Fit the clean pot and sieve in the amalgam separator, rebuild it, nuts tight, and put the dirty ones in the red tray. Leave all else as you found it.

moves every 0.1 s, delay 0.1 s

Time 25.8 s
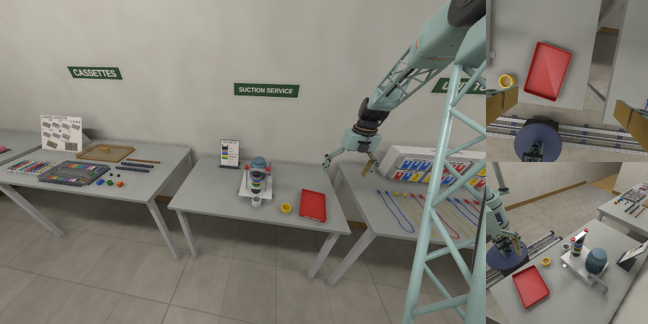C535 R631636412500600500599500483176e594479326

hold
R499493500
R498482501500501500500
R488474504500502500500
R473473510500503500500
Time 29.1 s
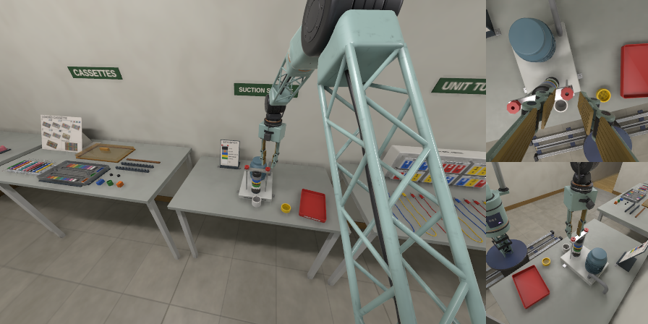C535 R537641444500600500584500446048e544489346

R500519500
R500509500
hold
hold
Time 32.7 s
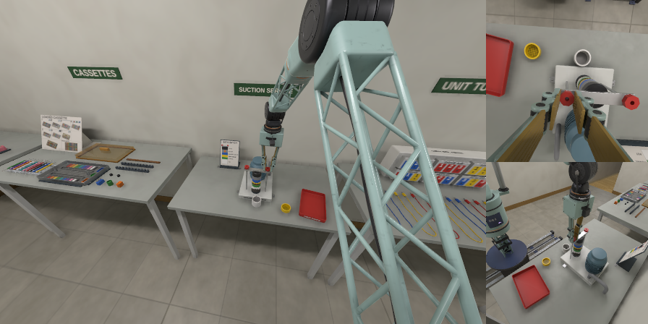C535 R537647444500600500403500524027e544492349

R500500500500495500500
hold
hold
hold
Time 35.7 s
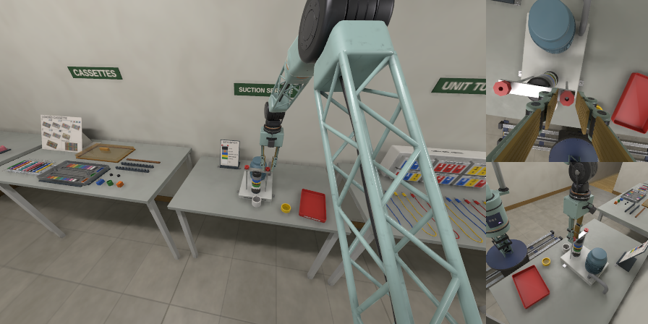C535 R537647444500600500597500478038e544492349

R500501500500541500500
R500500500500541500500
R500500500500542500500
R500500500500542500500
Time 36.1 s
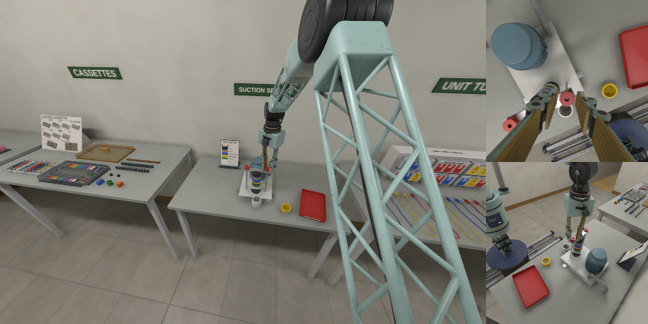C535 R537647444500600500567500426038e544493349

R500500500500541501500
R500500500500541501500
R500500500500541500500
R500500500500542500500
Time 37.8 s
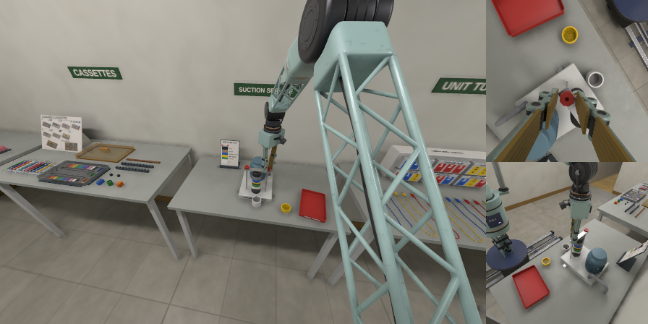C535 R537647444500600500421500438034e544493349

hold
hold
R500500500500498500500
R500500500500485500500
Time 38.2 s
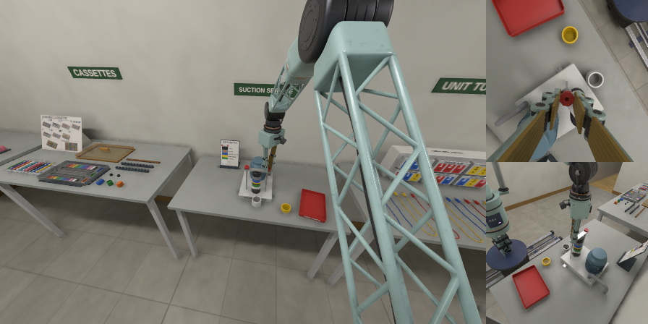C535 R537647444500600500421500438027e544493349

R500500500500469500500
R500500500500460500500
R500500500500458500500
R500500500500458500500
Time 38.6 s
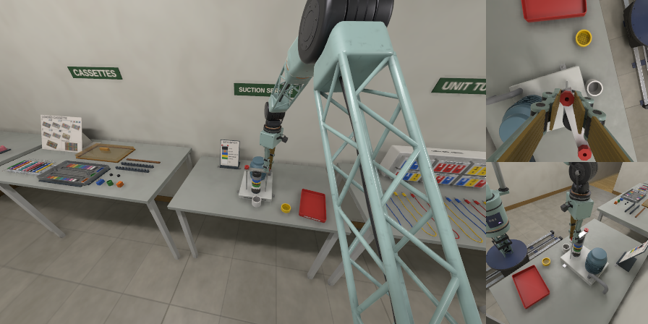C535 R537647444500600500450500414027e544493349

R500500500500459500500
R500500500500459500500
R500500500500458500500
R500500500500458500500
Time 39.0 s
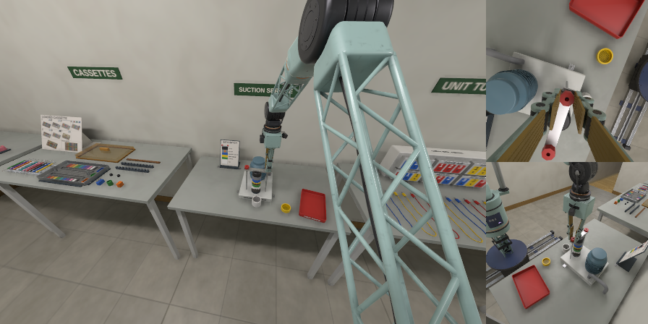C535 R537647444500600500509500400027e544493349

R500500500500459500500
R500500500500459500500
R500500500500458500500
R500500500500458500500
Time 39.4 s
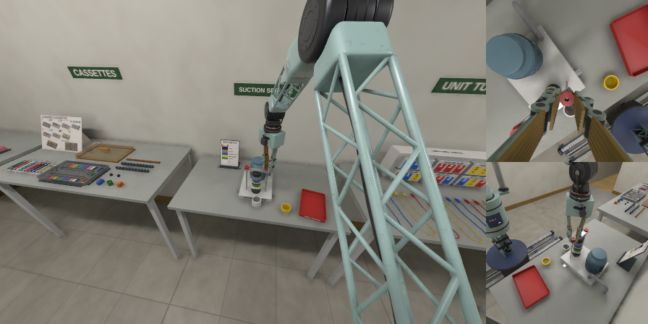C535 R537647444500600500564500424027e544493349

R500500500500459500500
R500500500500459500500
R500500500500458500500
R500500500500458500500
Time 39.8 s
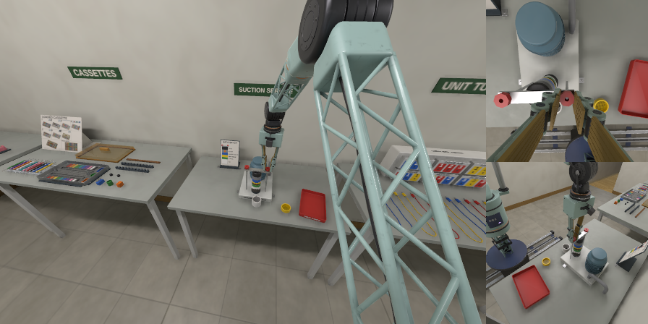C535 R537647444500600500597500475027e544493349

R500500500500458500500
R500500500500459500500
R500500500500459500500
R500500500500458500500
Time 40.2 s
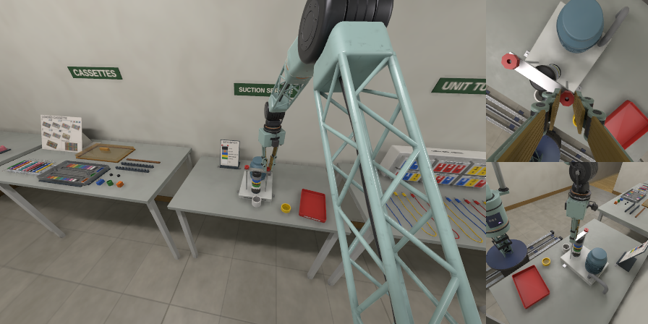C535 R537647444500600500594500535027e544493349

R500500500500458500500
R500500500500459500500
R500500500500459500500
R500500500500458500500
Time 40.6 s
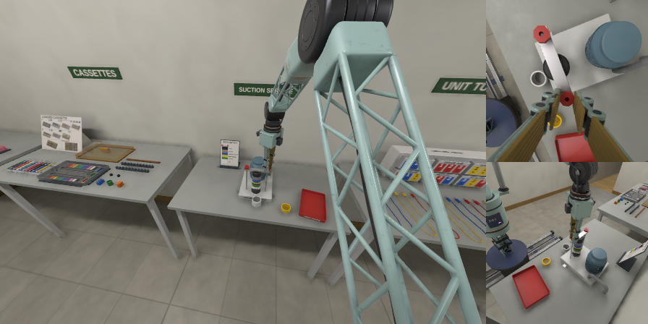C535 R537647444500600500562500578027e544493349

R500500500500458500500
R500500500500459500500
R500500500500459500500
R500500500500458500500
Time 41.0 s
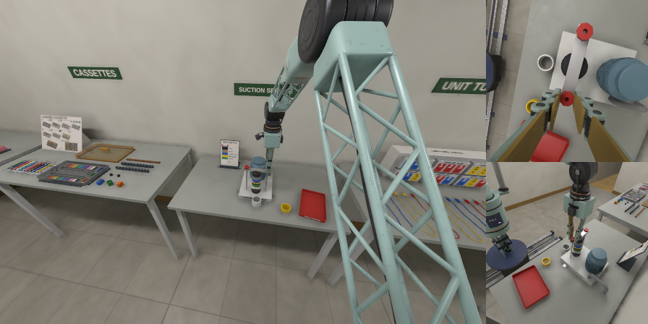C535 R537647444500600500498500600027e544493349

R500500500500458500500
R500500500500459500500
R500500500500459500500
R500500500500458500500
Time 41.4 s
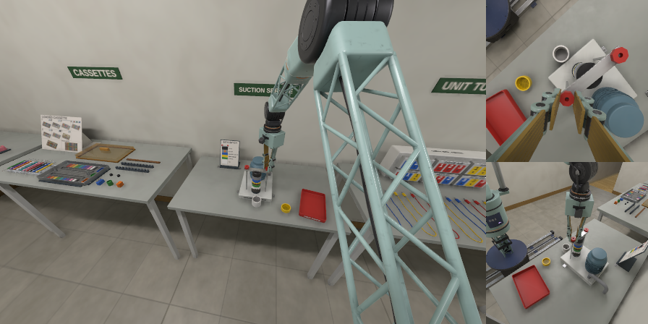C535 R537647444500600500447500585027e544493349

R500500500500458500500
R500500500500459500500
R500500500500468500500
R500500500500479500511
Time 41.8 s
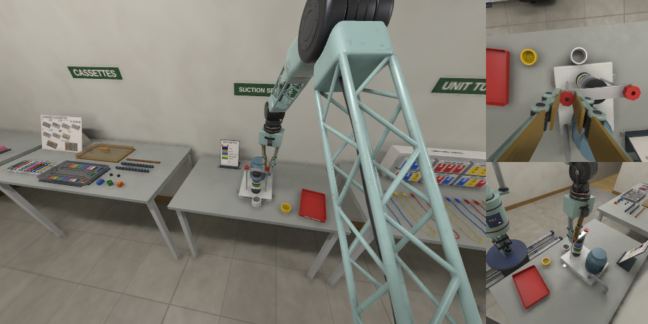C535 R537647444500600500405500532027e544492349

R500500500500490500500
hold
hold
R500500500500500500500
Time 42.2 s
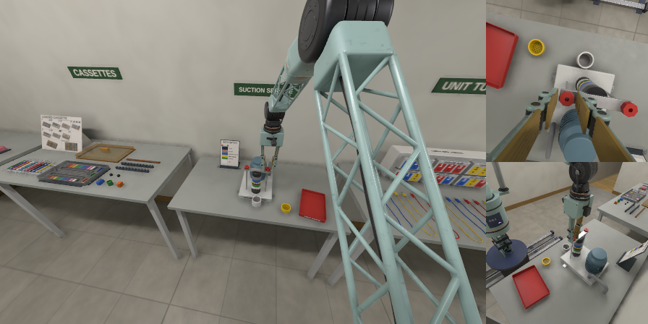C535 R537647444500600500401500512038e544492349

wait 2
R500500500500517500500
R500500500500534500500
R500500500500542500500
R500500500500542500500
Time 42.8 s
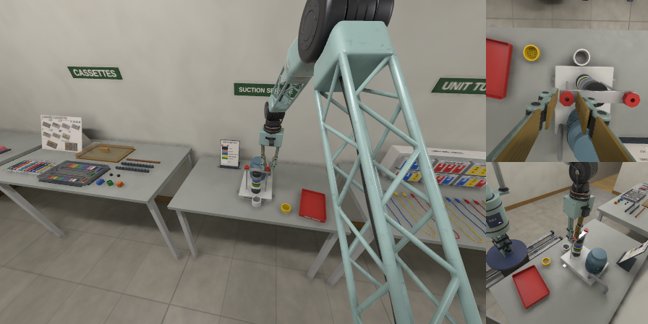C535 R537647444500600500406500535038e544492349

R500500500500542500500
R500500500500542500500
R500500500500542500500
R500500500500541500500
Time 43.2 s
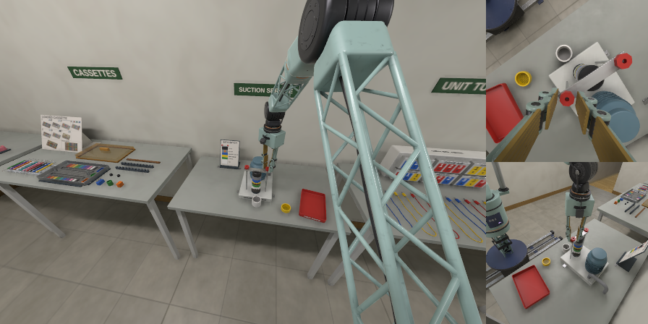C535 R537647444500600500445500583038e544492349

R500500500500541500500
R500500500500542500500
R500500500500542500500
R500500500500541500500
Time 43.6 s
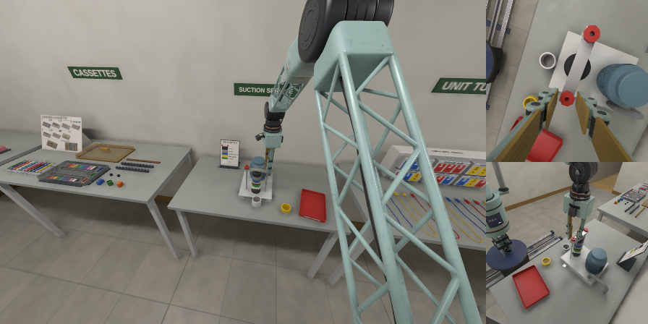C535 R537647444500600500503500600038e544492349

R500500500500541500500
R500500500500542500500
R500500500500542500500
R500500500500541500500
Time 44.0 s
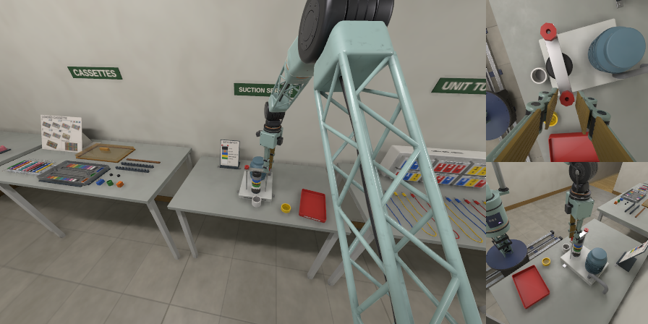C535 R537647444500600500560500580038e544492349

R500500500500541500500
R500500500500542500500
R500500500500542500500
R500500500500542500500
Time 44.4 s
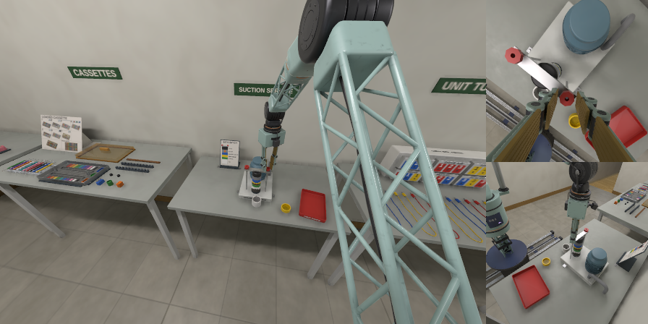C535 R537647444500600500595500530038e544492349

R500500500500541500500
R500500500500541500500
R500500500500542500500
R500500500500542500500
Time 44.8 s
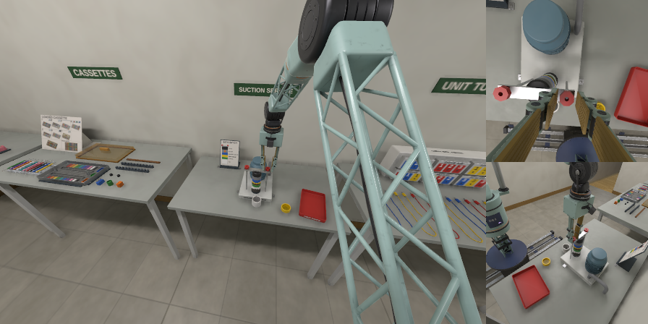C535 R537647444500600500597500477038e544492349

R500500500500541500500
R500500500500541500500
R500500500500542500500
R500500500500542500500
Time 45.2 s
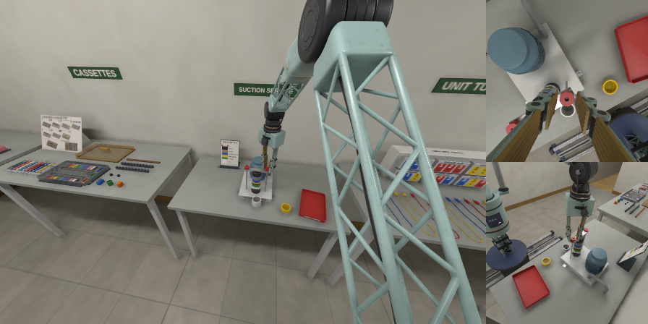C535 R537647444500600500560500420038e544493349

R500500500500542500500
R500500500500541500500
R500500500500541500500
R500500500500542500500
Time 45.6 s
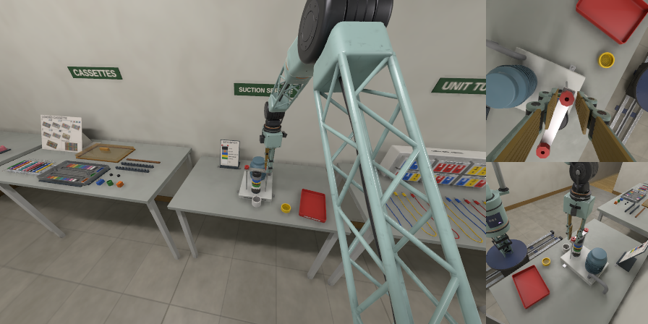C535 R537647444500600500503500400038e544493349

R500500500501542500500
R500500500501542500500
R500499500500540500500
R500500501500531500500
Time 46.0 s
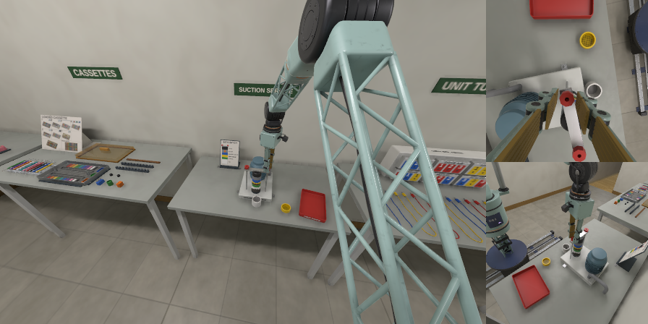C535 R537647444500600500444500417038e544492349

R500500500500520500500
R500500499500509500500
R500500500
R500500500500500500500
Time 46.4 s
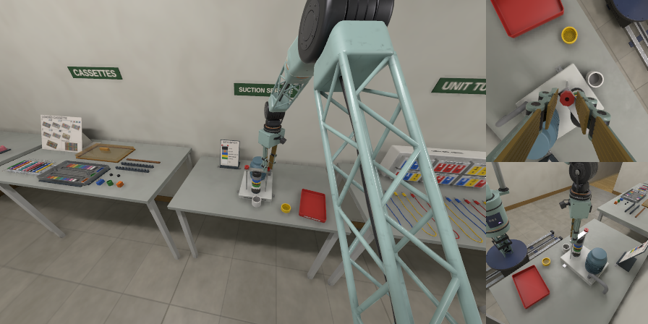C535 R537647444500600500420500440038e544492349

R500500500500500500478
hold
hold
hold
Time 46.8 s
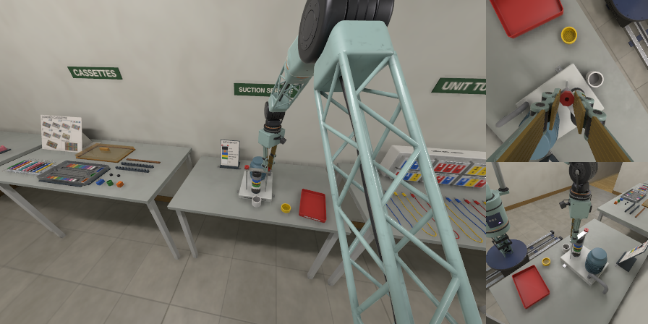C535 R537647444500600500420500440027e544492349

R500500500500498500500
R500500500500484500500
R500500500500469500500
R500500500500460500500
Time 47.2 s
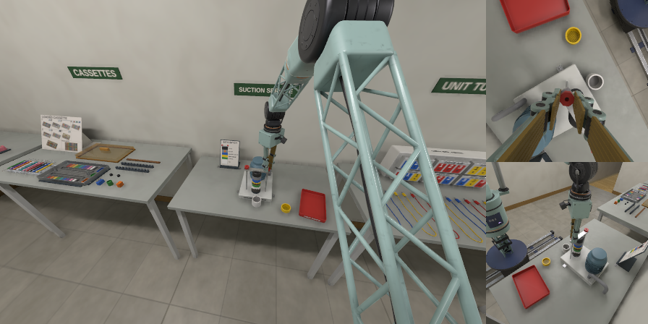C535 R537647444500600500431500428027e544492349

R500500500500458500500
R500500500500458500500
R500500500500459500500
R500500500500459500500
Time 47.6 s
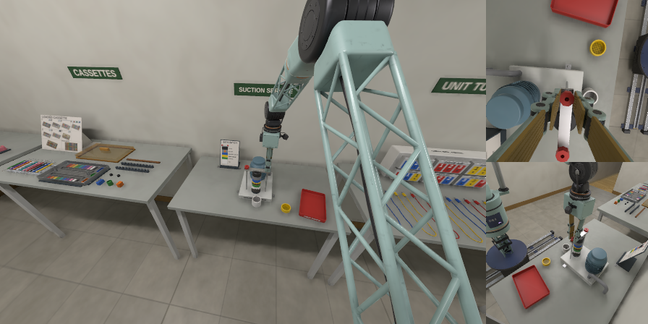C535 R537647444500600500477500403027e544492349

R500500500500458500500
R500500500500458500500
R500500500500459500500
R500500500500459500500
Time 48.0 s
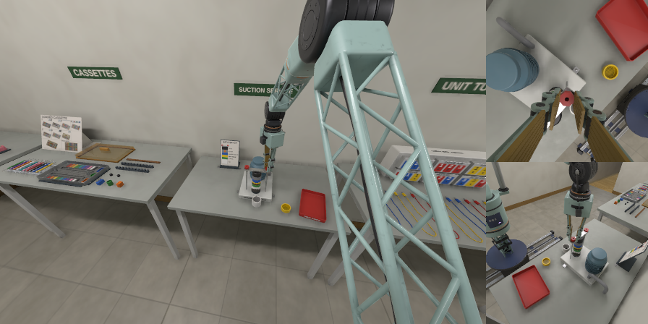C535 R537647444500600500544500410027e544492349

R500500500500458500500
R500500500500458500500
R500500500500459500500
R500500500500459500500
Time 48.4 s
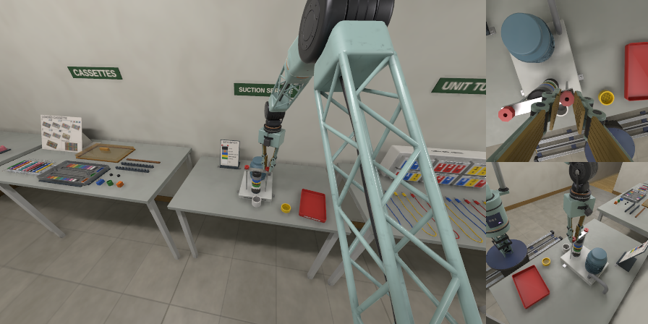C535 R537647444500600500588500452027e544492349

R500500500500458500500
R500500500500458500500
R500500500500459500500
R500500500500459500500
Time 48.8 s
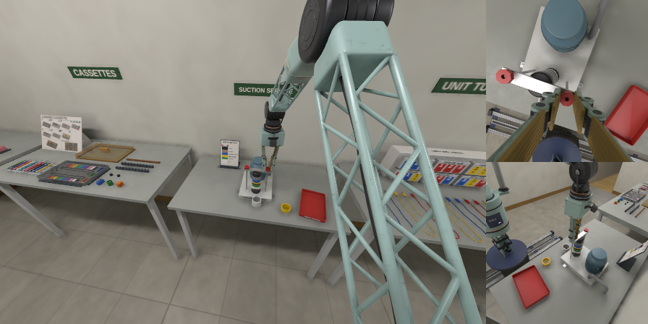C535 R537647444500600500599500512027e544492349

R500500500500458500500
R500500500500458500500
R500500500500459500500
R500500500500459500500
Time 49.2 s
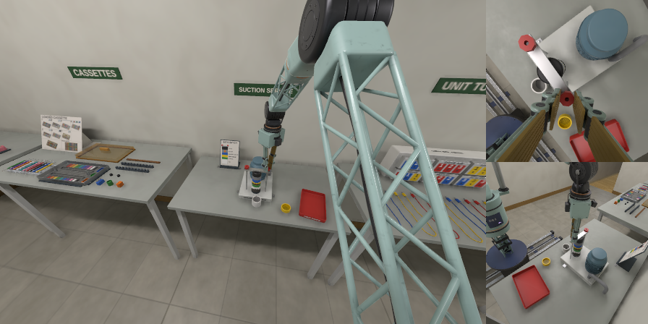C535 R537647444500600500574500567027e544492349

R500500500500458500500
R500500500500458500500
R500500500500458500500
R501500500500459500500
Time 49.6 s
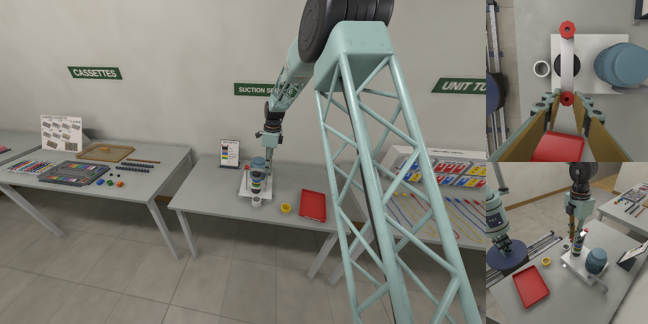C535 R537647444500600500522500598027e544492349

R501500500500459500500
R500500500500458500500
R500500500500459500500
R500500500500469500500
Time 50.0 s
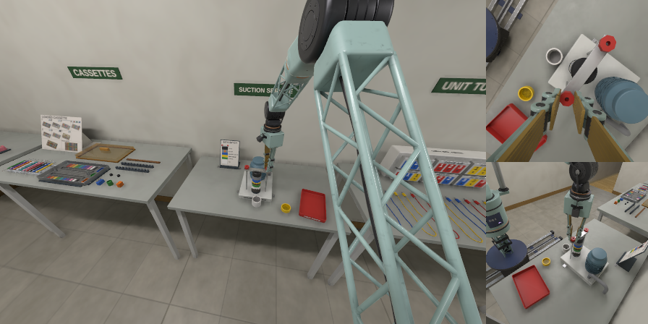C535 R537647444500600500469500595027e544492349

R501500500500481500511
R501500500500491500500
hold
hold
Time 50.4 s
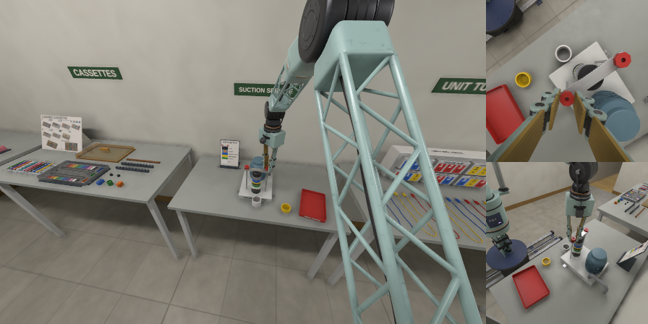C535 R537647444500600500440500580029e544492349

R499500500500500500500
hold
hold
hold
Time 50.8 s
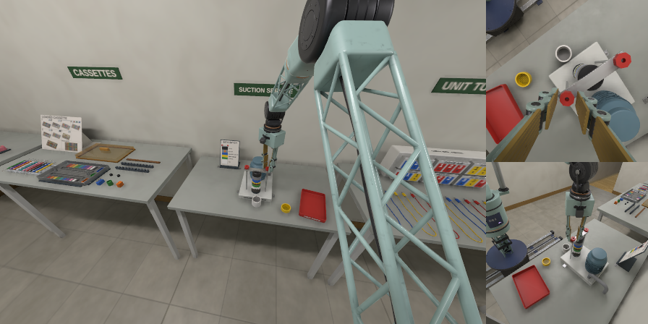C535 R537647444500600500440500580038e544492349

R500500500500517500500
R500500500500534500500
R500500500500542500500
R500500500500542500500
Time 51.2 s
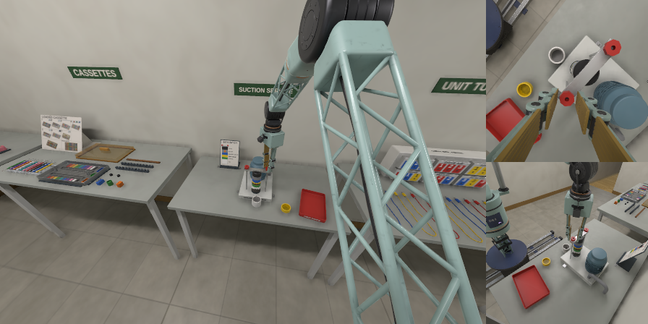C535 R537647444500600500460500592038e544492349

R500500500500542500500
R500500500500542500500
R500500500500542500500
R500500500500541500500
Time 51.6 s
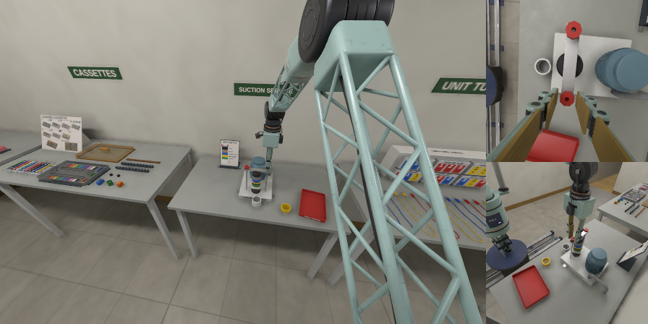C535 R537647444500600500529500596038e544492349

R500500500500541500500
R500500500500542500500
R500500500500542500500
R500500500500541500500
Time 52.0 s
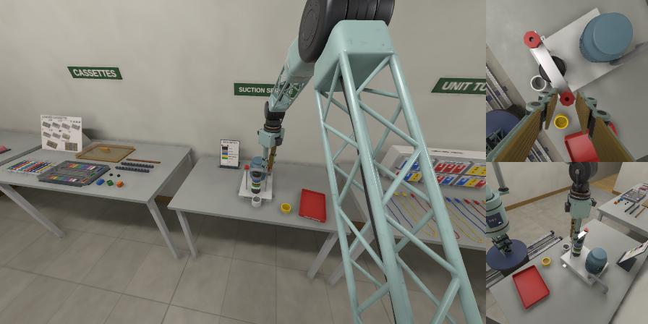C535 R537647444500600500579500561038e544492349

R500500500500541500500
R500500500500542500500
R500500500500542500500
R500500500500541500500
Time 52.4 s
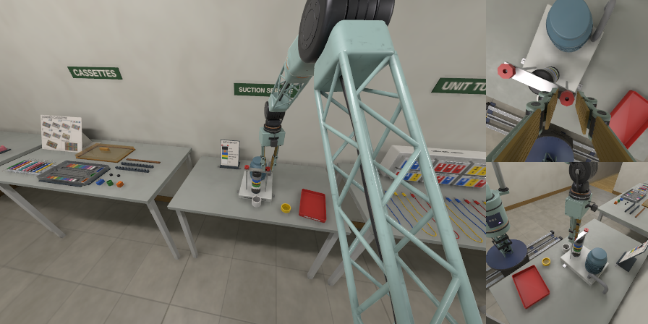C535 R537647444500600500600500505038e544492349

R500500500500541500500
R500500500500542500500
R500500500500542500500
R500500500500541500500
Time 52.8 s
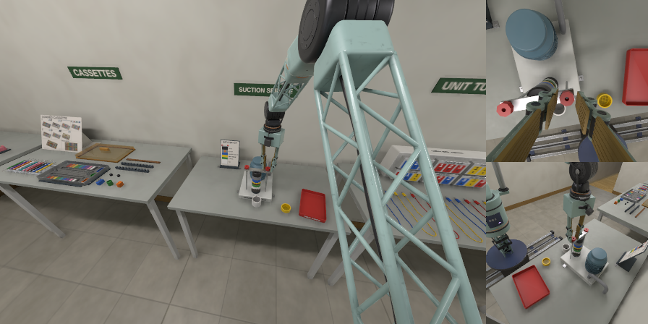C535 R537647444500600500588500453038e544492349

R500500500500541500500
R500500500500542500500
R500500500500542500500
R500500500500541500500
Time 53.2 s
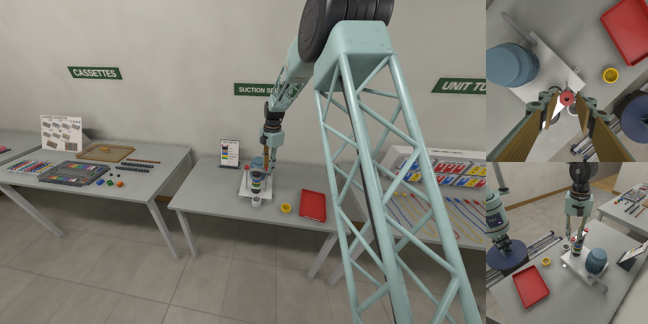C535 R537647444500600500538500407038e544492349

R500500500500541500500
R500500500500542500500
R500500500500542500500
R500500500500541500500
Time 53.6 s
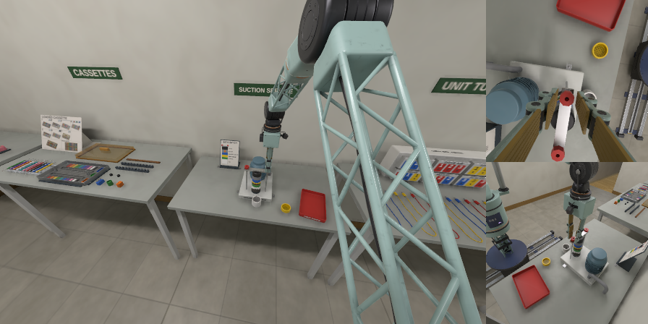C535 R537647444500600500477500403038e544492349

R500500500501541500500
R500500500501540500500
R500500500500530500500
R500501501500519500500
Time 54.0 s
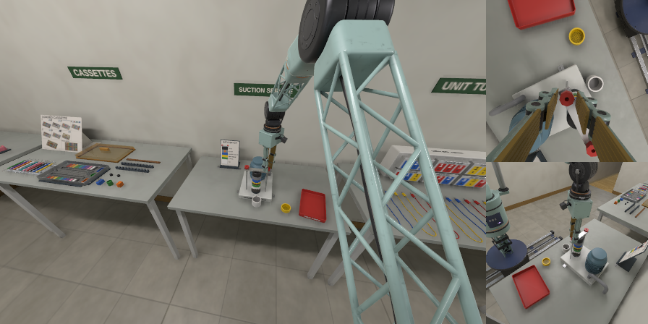C535 R537647444500600500427500432038e544492349

hold
R500499499500502500500
hold
R500500500500500500478
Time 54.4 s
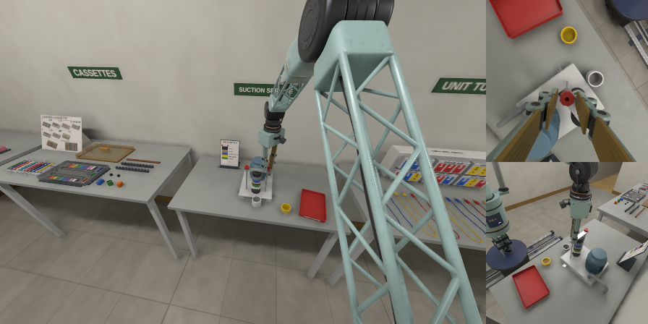C535 R537647444500600500420500441038e544492349

hold
hold
hold
hold
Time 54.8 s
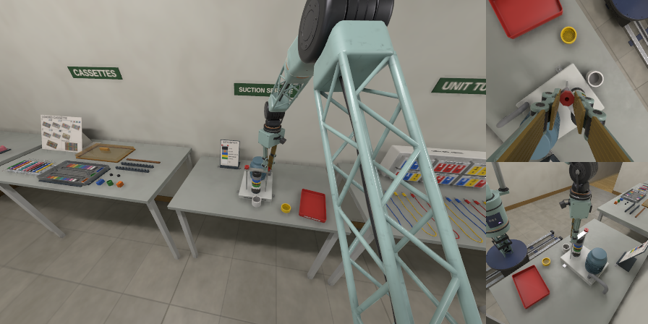C535 R537647444500600500420500441027e544492349

hold
R500500500500491500500
R500500500500475500500
R500500500500463500500
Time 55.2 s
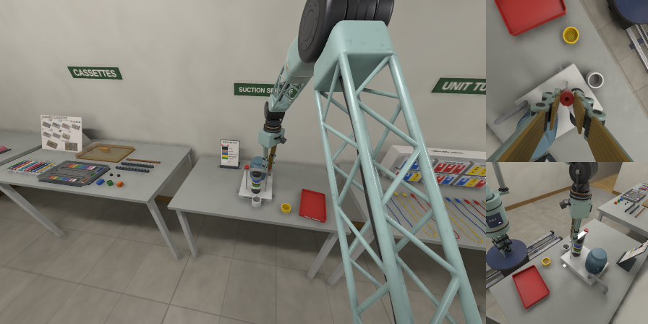C535 R537647444500600500422500437027e544492349

R500500500500459500500
R500500500500459500500
R500500500500459500500
R500500500500459500500
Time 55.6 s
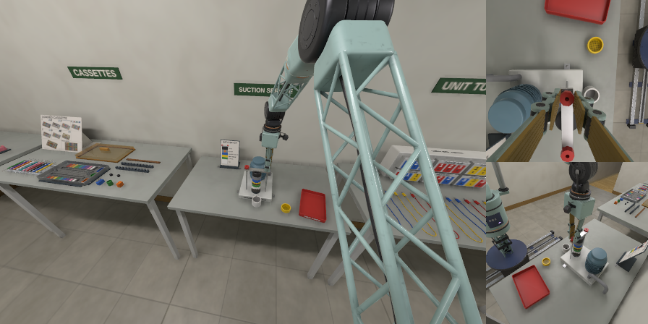C535 R537647444500600500476500403027e544492349

R500500500500459500500
R500500500500459500500
R500500500500459500500
R500500500500459500500
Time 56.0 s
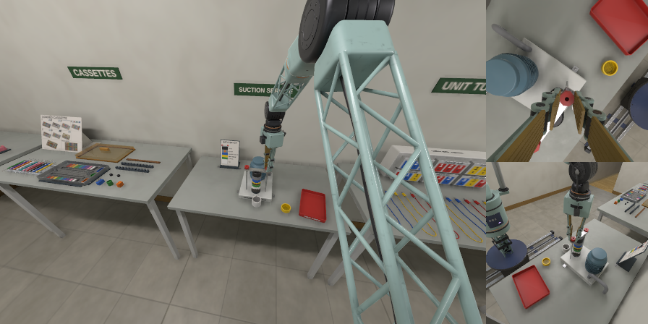C535 R537647444500600500536500407027e544492349

R500500500500459500500
R500500500500459500500
R500500500500459500500
R500500500500459500500
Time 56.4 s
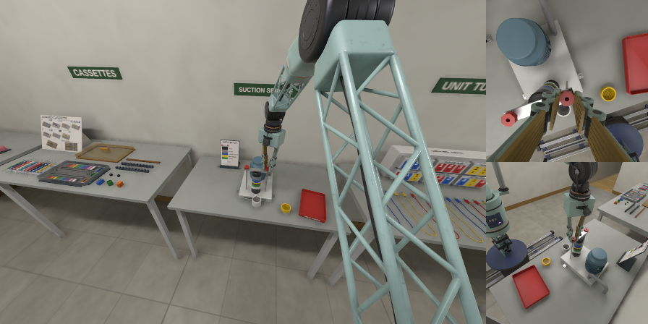C535 R537647444500600500583500444027e544492349

R500500500500459500500
R500500500500459500500
R500500500500459500500
R500500500500459500500
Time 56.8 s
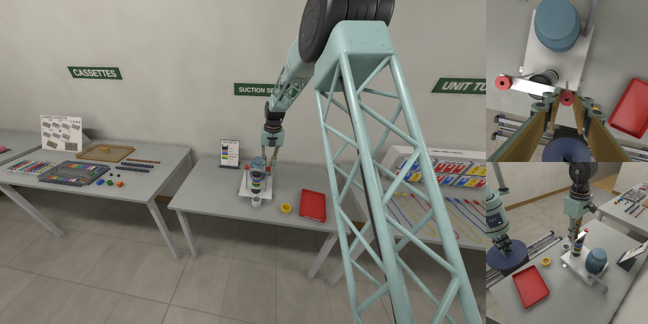C535 R537647444500600500600500501027e544492349

R500500500500459500500
R500500500500459500500
R500500500500459500500
R500500500500459500500
